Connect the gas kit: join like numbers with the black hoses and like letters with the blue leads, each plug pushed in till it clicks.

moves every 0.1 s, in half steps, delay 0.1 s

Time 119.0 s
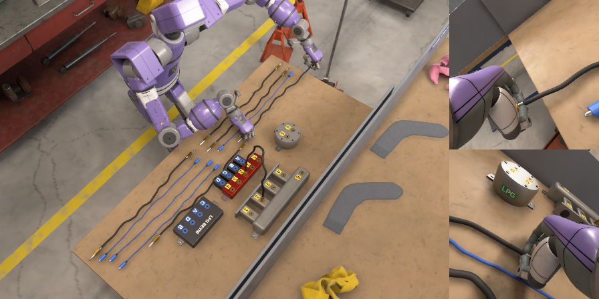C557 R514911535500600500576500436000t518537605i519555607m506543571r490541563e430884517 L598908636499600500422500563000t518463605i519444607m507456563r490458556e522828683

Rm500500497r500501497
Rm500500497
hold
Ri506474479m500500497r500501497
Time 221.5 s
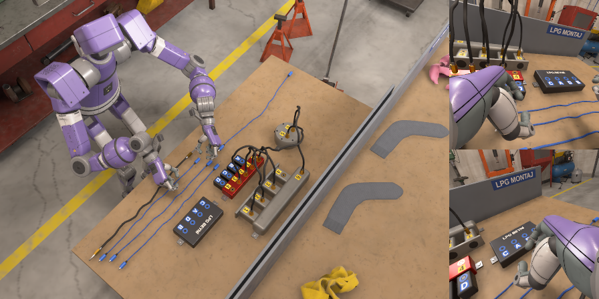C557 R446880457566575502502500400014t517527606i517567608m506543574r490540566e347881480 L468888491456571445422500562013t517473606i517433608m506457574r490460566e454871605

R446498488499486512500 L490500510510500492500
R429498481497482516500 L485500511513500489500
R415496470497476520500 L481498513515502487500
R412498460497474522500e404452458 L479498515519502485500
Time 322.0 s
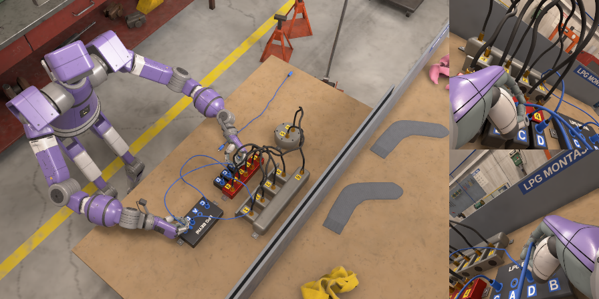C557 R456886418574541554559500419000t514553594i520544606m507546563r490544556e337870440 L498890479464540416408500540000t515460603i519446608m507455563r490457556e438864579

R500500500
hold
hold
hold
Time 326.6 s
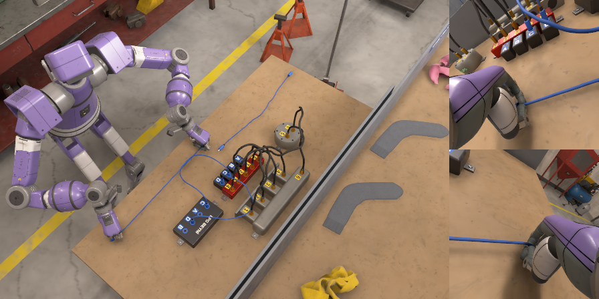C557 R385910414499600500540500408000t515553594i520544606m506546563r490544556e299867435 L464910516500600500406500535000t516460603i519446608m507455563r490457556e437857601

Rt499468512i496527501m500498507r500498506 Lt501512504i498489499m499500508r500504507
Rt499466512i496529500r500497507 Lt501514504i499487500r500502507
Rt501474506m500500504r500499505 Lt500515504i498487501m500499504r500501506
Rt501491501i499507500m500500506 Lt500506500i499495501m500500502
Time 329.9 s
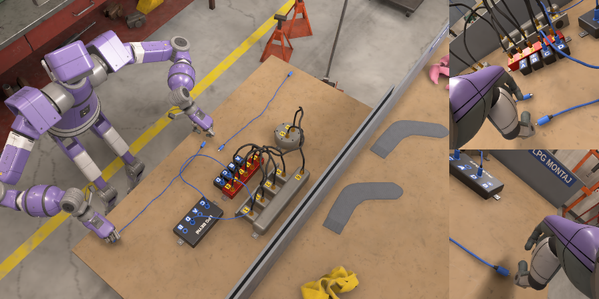C557 R383889405500600500582499443013t517527606i517567608m507544574r490540566e288848428 L468889520500600500409500541014t517473606i517433608m506456574r490460566e439846607

R501526514500494500500t500502500i500498500 L494526494500504500500t500499500i500503500
R505554526500488502500t500505498i501495498m500500499r500500499 L487554485500508500500t500499499i501503499
R507574530500486500500t500502500i500498500m499500500r500501500 L485574481500508500500t501492497i502509496m500500498r500500498
R507578526500488500500t501506498i501494498m500500499r500500499 L487578483500506500500t500499500i500501500m500500501r500500499e493530486
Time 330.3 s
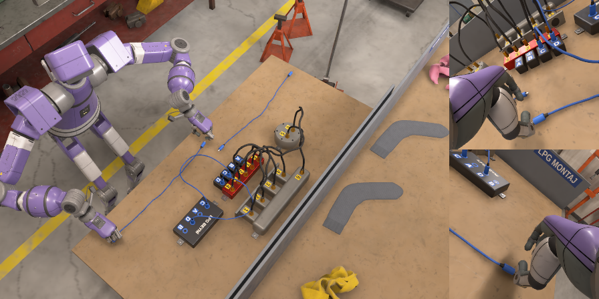C557 R383895408500600500585500447011t517529606i517565608m507544574r490540566e287850429 L466895519500600500410500544012t517472606i517435608m506456574r490460566e438848606

R503568518500492500500t500499501i500501501m500500501r500500501 L490568490t501493498i501507498m500500499r500500499
R500548506t500500501i500498501 L498546498t499502502i499499502m500500501r500500501
R500532502t500502501i500496501 L498532500t500498501i500503501m500500501
R500516500 L500516500t500499502i500503502
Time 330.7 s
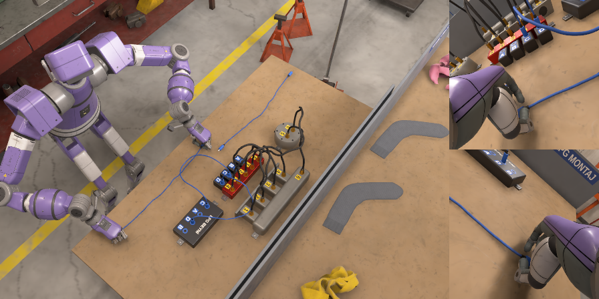C557 R384909411500600500588500452007t518531606i518563608m506543574r490540566e288855431 L464909517500600500411500546003t518467605i519440606m506457573r490460565e437854604

R500508500t500504500i501495500 L500508500t500497501
Rt500504500i501495500 Lt500496500i501505500
R500502500i501495500 Lt500496499i501505500
Ri500495500
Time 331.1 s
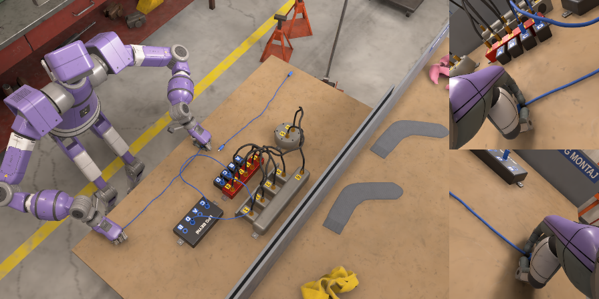C557 R384911411500600500588499452000t518535607i519557608m506543574r490540566e288856432 L464911516500600499411500546001t518466607i519443608m506457574r490460566e436855604

Rt500498499i500500499 Lt500498498i500503498m500500499
Rt501507495i502492495m500500498r500500498 Lt501489493i502510493m500500497r500500498
R500498500t502517490i503485490m500500497r500500497 L500498502t502482488i503517488r500500497
R500492500t503522486i504480486 L500494502t503479487i504519487m500500497
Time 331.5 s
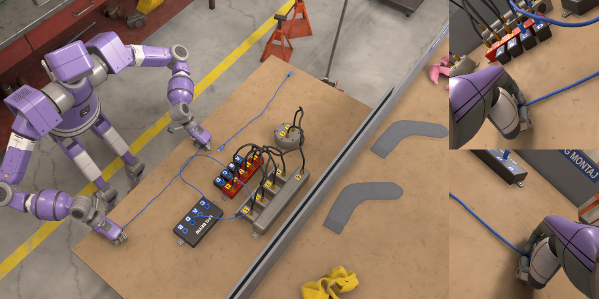C557 R384911411500600500588500452000t518535606i520554607m506544574r490540566e288856432 L464911516500600499411500546000t518463605i519446606m506457573r490460566e436855604

R500490500m500500497r500500497 L500492500m500500497r500500497
Rt503519488i503483488m500500497r500500497 Lm500500497r500500497
Rt502519488i503484489m500500497 Li504518487m500500497
Rt502518489i503485490m500500497r500500497 Lt503480487i504519487m500500497r500500497
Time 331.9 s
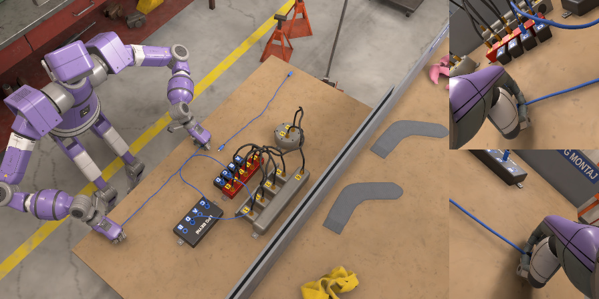C557 R384910412500600500588500452000t518539604i520550605m507544569r490540562e288856432 L464910517500600500411500546000t518462605i519447606m506457569r490460562e436854604

Rt501514492i502488493m500500497
Rt501514493m500500497r500501497 Lm500500497r500499497
Rm500500497r500501497
Rt502514492 Lm500500497r500499498
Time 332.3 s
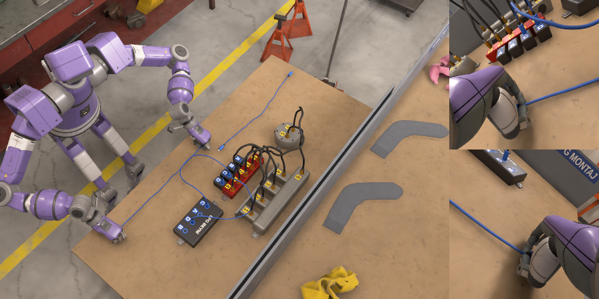C557 R384910411500600500588500452000t518540605i520550605m507544566r490541559e288856431 L464910517500600500411500546000t517462605i519447607m506456566r490459558e437854604

Rt502515491i503487492m500501498r500501498
Rt502514491m500501499
Rt501506497i501496497m500500503r500500502 Lt503479486m500499499r500499499
R500498500t500494500i499509501m500499507r500498506
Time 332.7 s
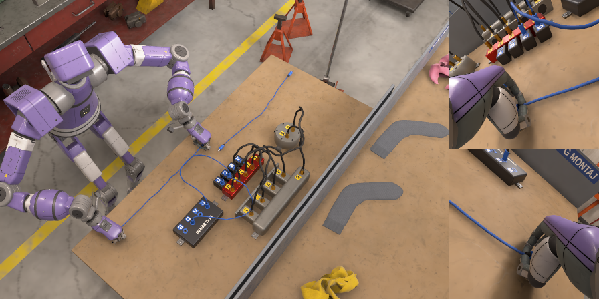C557 R384910411500600500588500452000t518540605i520550606m507545563r490542556e288856431 L464910517500600500411500546000t517462605i519447607m506456563r490458557e437854604

Rt499488502i497517502m500497508r500497507
Rt500486502i497518503m500499508r500498507
R500496500t499490502i498511501m500500506r500500505
R500486498t500497500i500503500
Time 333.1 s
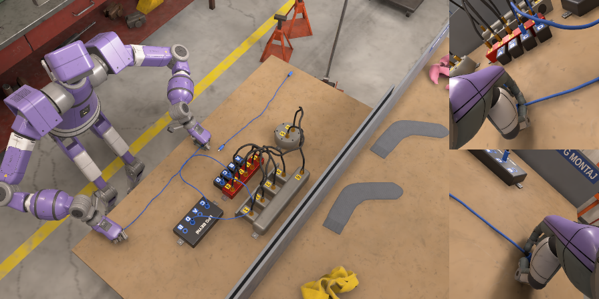C557 R384910411500600500588500452008t518530606i518564608m507542571r490539563e288856431 L464910517500600500411500546000t517462605i519447607m506456563r490458556e437854604

R498466496m500501501
R496446492i500499500
R495430484
R493424478
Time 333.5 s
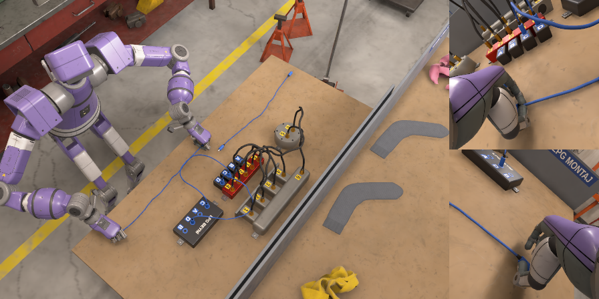C557 R383903411500600500588500452014t518527606i518567608m507544574r490540566e287853430 L464910517500600500411500546000t517462605i519447607m506456563r490458556e436854604

R493436480
R495460486
R498478492
hold
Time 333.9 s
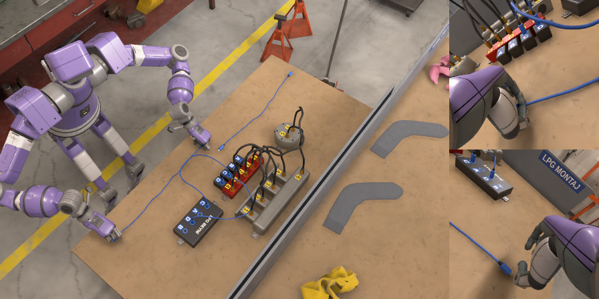C557 R382889406500600500588500452014t518527606i517567608m507544574r490540566e286847428 L464910517500600500411500546000t517462605i519447607m506456563r490458556e436854604

hold
R506528510500510500500i500499500
R509556518500518500500t500502499i500498499
R511576525500522500500t500509497i501491496m500500498r500501498
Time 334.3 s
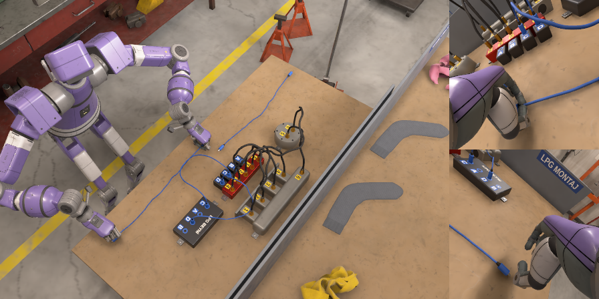C557 R382891407500600500586500449014t518527606i517567608m507544574r490540566e287848428 L464910517500600500411500546000t517462605i519447607m506456563r490458556e436854604

R511580523500522500500t500501500i500498500m499500500r500501500
R505568514500514500500t500508497i501492497m500500498r500500498
R502548506t500497501i500501502m500500501r500500501e504518508
R500530500t500501501i500497501
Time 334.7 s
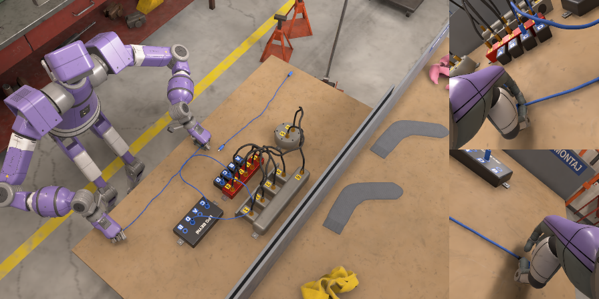C557 R384906411500600500578500438006t518532605i518562606m506544573r490541565e290857432 L464910517500600500411500546000t517462605i519447607m506456563r490458556e436854604

R500518500t500500502i500498502r500500501
R500510500i500496501
Rt500504500i501496500
Rt500504500i501496500
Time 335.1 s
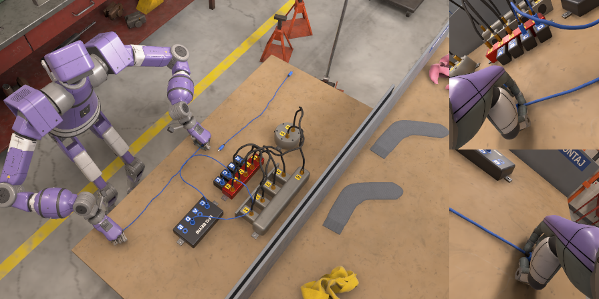C557 R384911411500600500578500438003t518533606i518558607m507543574r490541566e290859432 L464910517500600500411500546000t517461605i519447607m506456563r490458556e437855604

Ri501495500
Rt500503500
Rt500499500i499500500
R500496500t501507495i501493495m500500499r500500498
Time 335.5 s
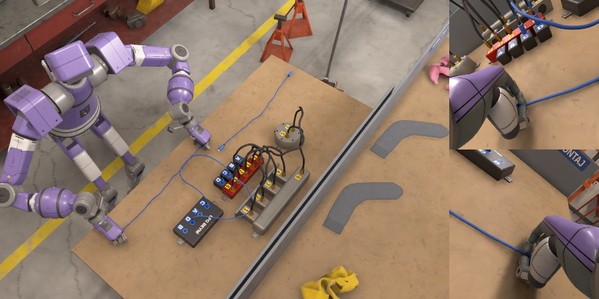C557 R385911411500600500578500438000t518536607i519554608m506544574r490540566e290859432 L464910517500600500411500546000t517461605i519447607m506456563r490458556e437855604

R500492500t502516489i503486489m500500497r500500497
Rt503518488i504484488
Rt502514493i503488493m500500497r500500497
Ri502489494m500500497r500500497
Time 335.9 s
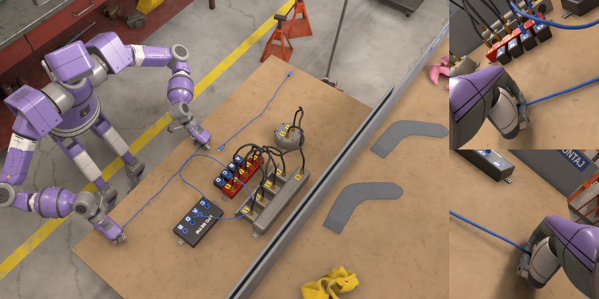C557 R385910411500600500578500438000t518540603i520551605m507544571r490541563e290858432 L464910517500600500411500546000t517462605i519447607m506456563r490458556e437855604

Ri502489494m500500497
Rt502513492i503488492m500500497r500500497
Rt502514492i503487492m500500497
Rt501512493i502489493m500500497r500501497
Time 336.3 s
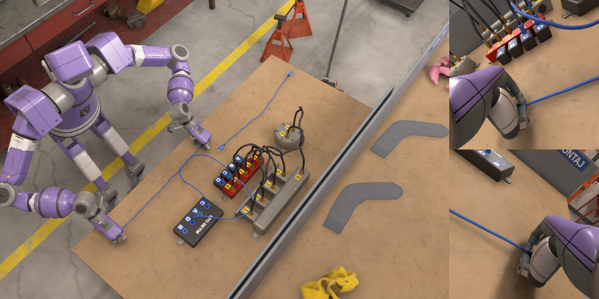C557 R385910411500600500578500438000t518540605i520550606m507544567r490541560e290858432 L464910517500600500411500546000t517462605i519447607m506456563r490458556e437855604

Rm500500497
Rt501513492m500501498r500501498
Rt502514492i503488492r500501498 L500500500500502500500
Rm500501499
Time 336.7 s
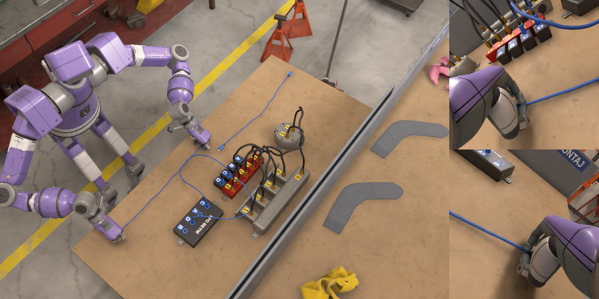C557 R385910411500600500578500438000t518540606i520550607m507544563r490542557e290858432 L464910517500600500411500546000t517461605i519447607m506456563r490458556e437855604

R502500502t502515491i503487491r500501499 L500502498500504500500
R504502504 L498502496500508500500
R504502506t502516490 L496502496500508500500
R502502504i503486490 L496500498500506500500
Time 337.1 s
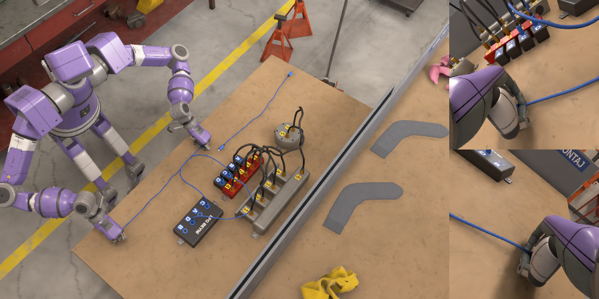C557 R385910412500600500578500438000t518541606i519550607m507545563r490543556e290859432 L464910516500600500413500549000t517461605i519447607m506456563r490458556e437854604

R502500504 L498500498500504500500t504480487r500499500
Rt501507494i501495495m500499503r500499503 Lt503489494i502510493m500500503r500501503
R500498500t500495500i499509500m500499506r500498508 L500498498500502500500t501502500i499495499m500501508r500501506
Rt500487502i498517501m499499511 Lt501511502i498487501m500500508r500502509
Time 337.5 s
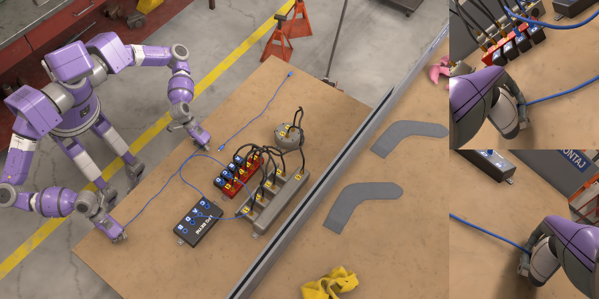C557 R385910412500600500578500438000t518541606i519550607m507545563r490543556e290859432 L464910516500600500415500552000t517462605i519447607m506456563r490457556e437854604

R500498500t500486503r500499506 Lt500513502i497486501m500500506r500502507
R500496500t499489502r500499504 L500496500t500512502i498488501r500501505
R500486498t499496499m500500502 L500486502t500504500i500496500m500500502
R500466496 L502466502m500500503
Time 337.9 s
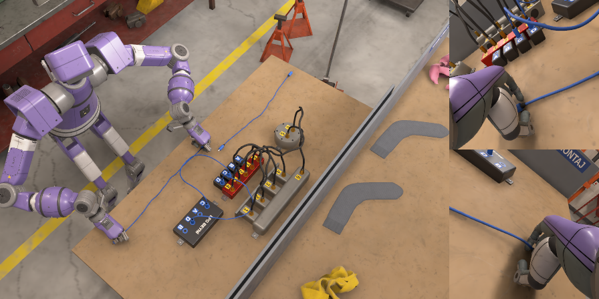C557 R385910412500600500578500438012t518528608i518566608m506544574r490540565e290859432 L464910516500600500415500553014t517474607i517433608m506456571r490460565e437854604

R498444492t500500499 L508446504
R495426484 L516428509t500499500i500501500
R491424478 L521424513
R493436480 L520436511
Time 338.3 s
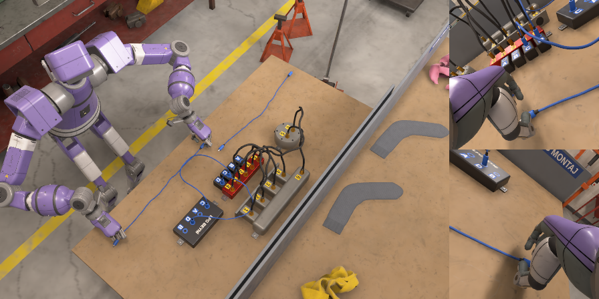C557 R385899410500600500578500438013t517527606i517567608m506543574r490540566e290854430 L465899517500600500415500553015t518474607i518432608m506456574r490460566e438849606

R495458484 L514456509
R498480492 L506480504
L502494500
hold
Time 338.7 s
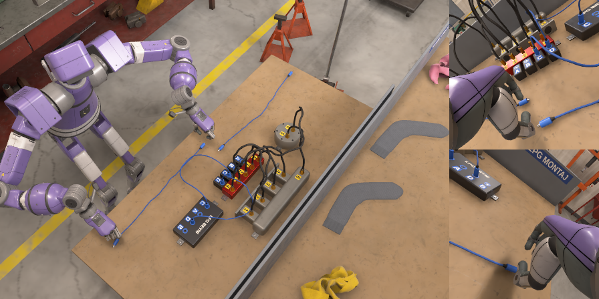C557 R384889407500600500578500438013t517527606i517567608m506543574r490540566e289850428 L468889519500600500415500553014t517473607i517433608m506456574r490460566e439845607

hold
R502522502500492500500t500501500i500499500 L494522498500502500500t500497500i500503500
R504542502500484500500t501506498i501494498m500500499r500501499 L486544493500504500500t500495498i501505498m500500499r500500499e498510498
R506558504500478500500t500502500i500498500m501500500r500501500 L482558489500504500500t500499500i500502500m500501500r500500499
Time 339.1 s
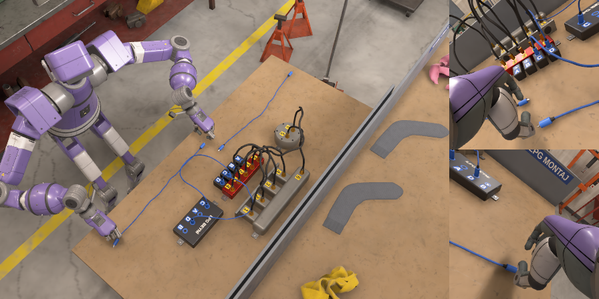C557 R384890407500600500580500439013t517527606i517567608m506543574r490540566e289850428 L468890518500600500415500553013t517473607i517433608m506456574r490460566e439845607

R508560504500476500500t501506498i501494498m500500499r500500499 L483560487500504500500t500496498i501505498m500500499
R506562504500480500500t501512495i502489494m500500497r500500497 L482562489500504500500t501489495i502511495m500500497r500500497
R504554502500486498500t500499501i500501501m500500501r500500501 L488554493500504500500t500500499i500502500m499500500r500500501
R502542502500492500500i499505502 L492542498t500504502i499496502m500500501
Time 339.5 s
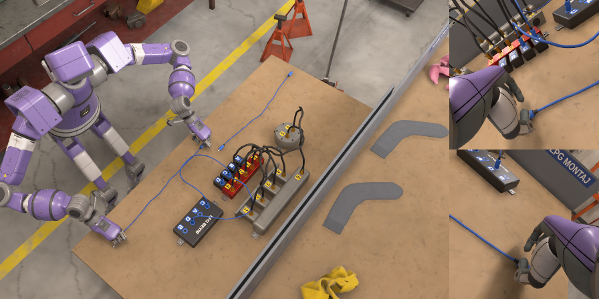C557 R385903408500600500588500453003t518534604i519560606m506543573r490540565e289854430 L464903516500600500417500556004t518467605i519440606m506456573r490460565e438850606

R500532502m500500502 L498532500r500500502
R500520500e500500502 L500522500m500500501
R500512498 L500512500
R500504498
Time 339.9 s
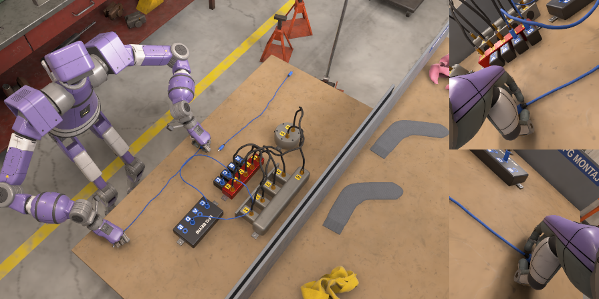C557 R385910408500600500590500456009t518530607i518564608m506543574r490541566e290856431 L463911516500600500418500557009t518471606i518436607m506456574r490460566e437853605

hold
Li500499501
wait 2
R500500498
R502500496t500503500i500498500 Lt500497500i500502501
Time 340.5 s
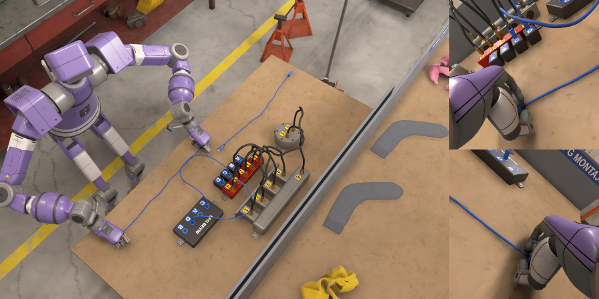C557 R385911408500600500590500456009t518530607i518565608m506543574r490541566e290856431 L463911516500600500418500557009t518471606i518436607m506457574r490460566e437853605

R502500496t500505500i500495501 Lt500495500i500504501
Li500505500
Ri501495500 Li500505500
Ri501495500 Lt500498500i501505500
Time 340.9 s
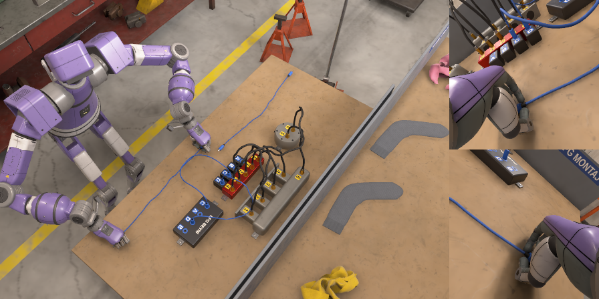C557 R386911408500600500590500456003t518534607i518561608m506543574r490541566e290856431 L464911515500600500418500557003t518466607i518439608m506457574r490460566e437853605

Rt500501500i501495500 Li501505500
Rt500502500i500495500 Lt500499499i500503499
Rt500503500i500497500 Lt501491494i502509494m500500498r500500498
Rt500503497i500496497r500500499 Lt502483488i503515489m500500497r500500497
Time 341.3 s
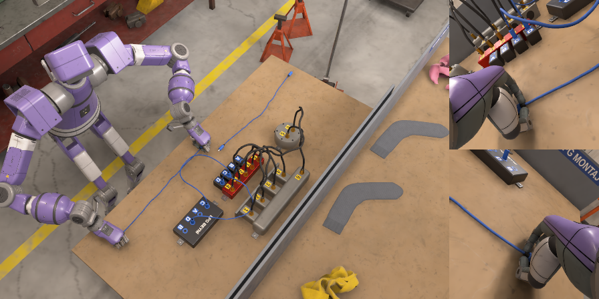C557 R386911408500600500590500456000t518535607i519556608m506543574r490541566e290856431 L463911515500600500418500557001t518466606i519443607m506457574r490460566e436853605

Rt501511492i502489492m500500497r500500497 Lt502483489i503515490m500500497
Rt502517488i504483488 Lt502487494i502512494m500500497r500500497
R500500498t501514492i502486492m500500497r500500497 Lt501492497i501509497m500500497r500500497
Rm500500497r500500497 Lt501491496m500500497
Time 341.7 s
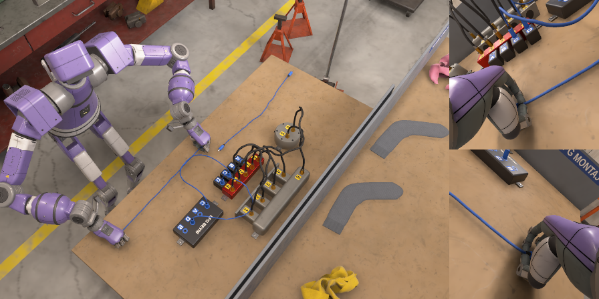C557 R386911408500600500590500456000t518539604i521551605m506543571r490541564e290856431 L463911516500600500418500557000t518461604i519446605m506457570r490460562e436854605

Rm500500497 Lt501489495i502511495m500500497r500500497
Rt502515492i503487492m500500497r500500497 Lt502487494i503513493m500500497
Rt502517490i503485490m500500497r500500497 Lt502485492i503515491m500500497r500499497
Rt503520487i504483487m500500497 Lt502483490i503517489m500500497
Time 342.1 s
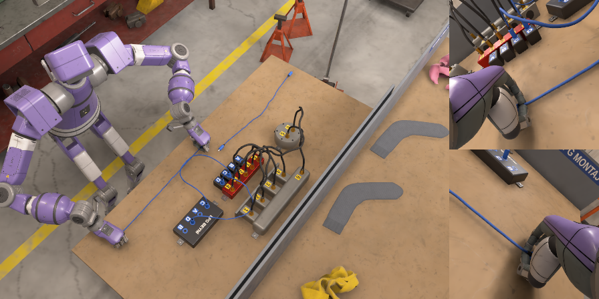C557 R386911408500600500590500456000t518540605i520550606m507544567r490541560e290856431 L463911515500600500418500557000t518462605i519446607m506456566r490460559e437853605

Rt503521486i504482486r500501497 Lt503480488i504519487r500499498
Ri504481485m500501498 Lt503480487i504519486m500499498r500499498
R500496500r500501498 L500498500
R500492500t503518488i504484488m500501498r500501498 L500494500r500499499
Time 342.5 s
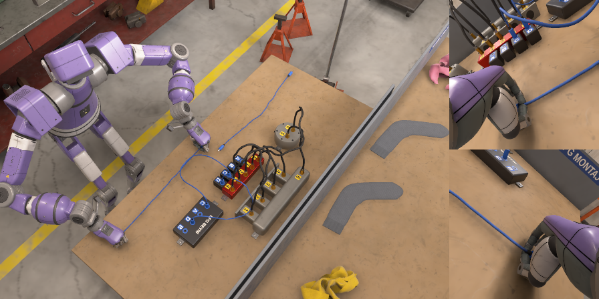C557 R386911407500600500590500456000t518541606i520550607m507544564r490542557e290856431 L463911516500600500418500557000t518461604i519446607m506456564r490458556e437853605

R500492500t502514491i503487491m500501498
Rt501510494i502490494 L500496500
Rr500501499
hold
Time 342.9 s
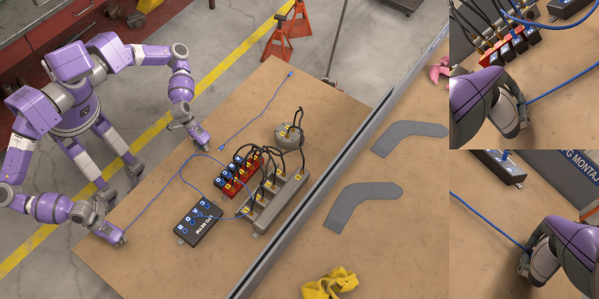C557 R386910407500600500590500456000t518540606i519550607m507545562r490542555e290856431 L463910516500600500418500557000t518461604i519446607m506455563r490458556e437853605

Rm500500501r500501500
hold
Ri502492494
Rt501509495i501494495m500499501r500499501
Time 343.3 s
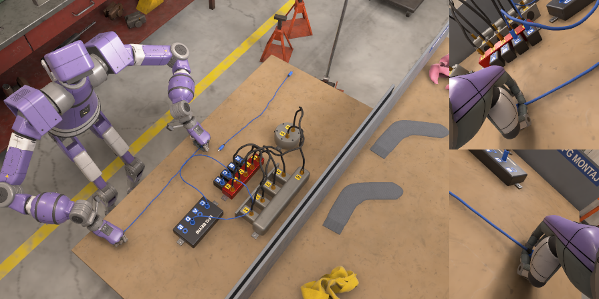C557 R386910407500600500590500456000t517540606i519550607m507545562r490543555e290856431 L463910516500600500418500557000t518461604i519446607m506455563r490458556e437853605

R500498500t501501498i500503498m500501503r500498504
Rt500490500i499514500m500497506r500497507
R500502500t500486502i497517501m500499507r500499505
Ri498514501m500499506r500499506
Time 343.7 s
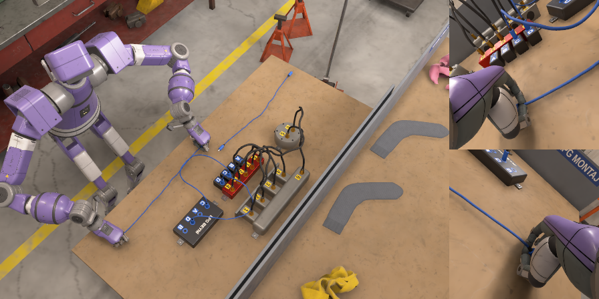C557 R386910407500600500590500456000t518537605i520558607m507544566r490541560e290856430 L463910516500600500418500557000t518461604i519446607m506455563r490458556e437853605

R502504502t500493500i498509500m500500505r500500505
Ri498504499m499500505r500499504
Ri498502499m499500506
R500496500i498500498m499501507
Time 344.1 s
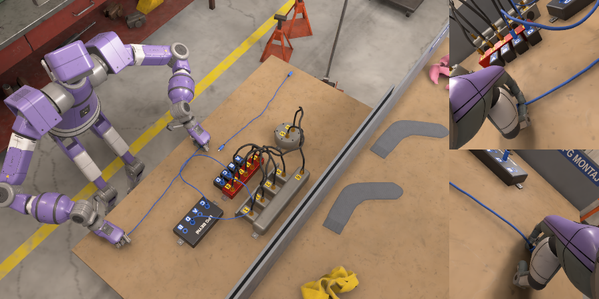C557 R386910408500600500590500456015t518527606i517571609m506543572r490540566e290856431 L463910516500600500418500557000t518461604i519446607m506455563r490458556e437853605

R500486500i498498498m500501507
R500468496i499496498
R498450492i500494497
R495438484i500493497
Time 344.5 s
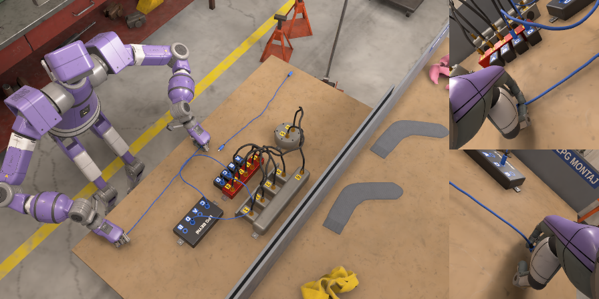C557 R386905407500600500590500456017t518526606i516572609m506543577r490540566e290855430 L463910515500600500418500557000t518461604i519446607m506455563r490458556e437853605

R493430472i500493496m500501502
R493434470i500493496
R495448476i500497499m500500498
R497468486i500500501m500500497
